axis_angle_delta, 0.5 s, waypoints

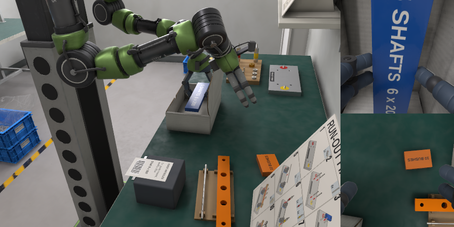R 515 -61 1017, 47 6 -88, 26 -96 7, 94, tips 0 -56 146, 12 55 146, -12 55 147. L 331 142 895, 0 -12 -99, 100 1 0, 45, tips 0 28 145, 12 -34 146, -12 -34 146. Base. Camera 573 -850 1417, -30 81 -51, 95 31 -7

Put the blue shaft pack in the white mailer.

right position: 0.0 0.0 0.0; rotation: 0.84 0.41 -0.34 0.8; gripper: 9.5; thumb: 0.0 0.0 0.0; index: 0.0 0.0 0.0; middle: 0.0 0.0 0.0
left position: 0.0 -0.1 -6.9; rotation: 0.10 -0.95 0.31 0.1; gripper: 3.1; thumb: 0.0 -1.1 -0.3; index: 0.0 1.1 -0.2; middle: 0.0 1.0 -0.2
base: 0.0 0.0 0.0
